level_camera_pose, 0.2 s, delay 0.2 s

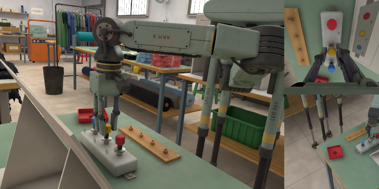R -78 252 579, 0 100 0, -80 0 -60, 28. Camera 1143, 2 27 96, 100 -7 0
R480563395500600500420500440028

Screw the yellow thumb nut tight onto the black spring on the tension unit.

R480563395500600500420500440014
